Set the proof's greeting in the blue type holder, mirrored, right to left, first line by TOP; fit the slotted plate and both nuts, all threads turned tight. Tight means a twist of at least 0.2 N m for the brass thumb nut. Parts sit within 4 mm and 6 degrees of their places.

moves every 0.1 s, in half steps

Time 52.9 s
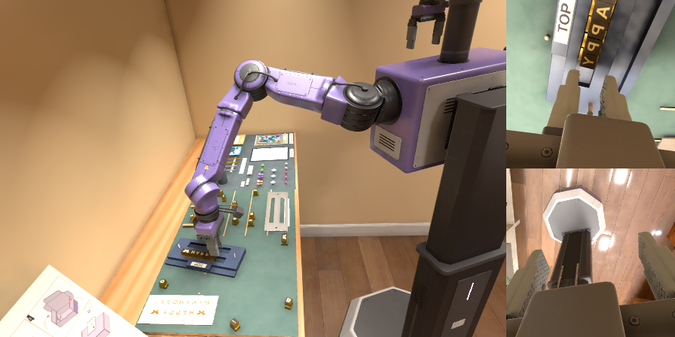C530 R644559535500600500597500526094e718526503 L451665415500600500525500597024e492553462

L613500532499400498500e532458539
L627500535499386498500e535454536
L631500535499382498500e532456526
L632500537500382500500
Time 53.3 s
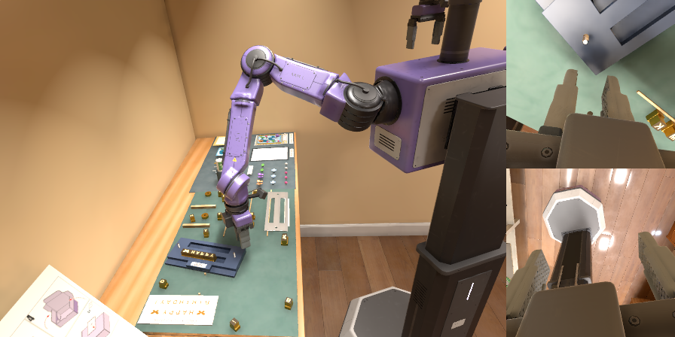C530 R644559535500600500597500526094e718526503 L474665422500600500452500588028e498544468

L630502536500384500500
L628508537501386497500e513460484
L608512529501402497500
L577514522501432497500
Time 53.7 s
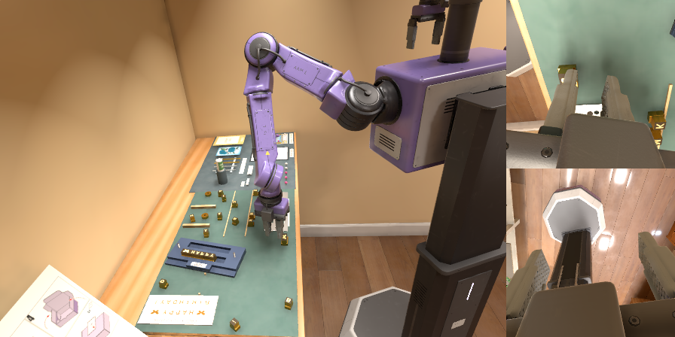C530 R644559535500600500597500526094e718526503 L498666428500600500406500533028e501537466

L544512513499462498500
L519508505500484500500
hold
hold
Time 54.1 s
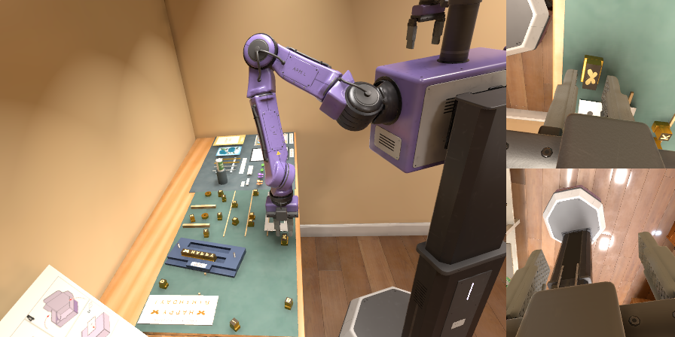C530 R644559535500600500597500526094e718526503 L504668430500600500401500516028e501537466

hold
L498510501500498500500
L497520503
L499526503
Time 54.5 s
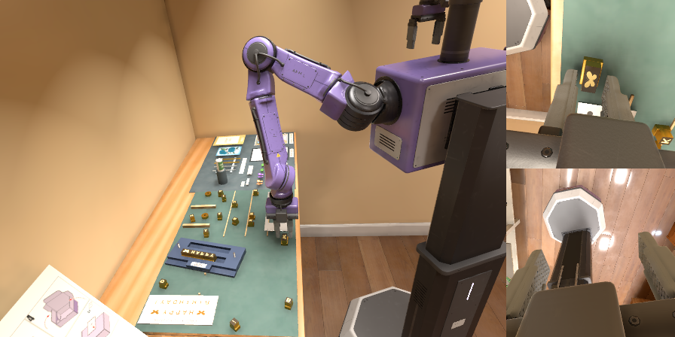C530 R644559535500600500597500526094e718526503 L503670430500600500401500515028e500539466

L498524501
L500520500
L500512500500500500472
L500506500
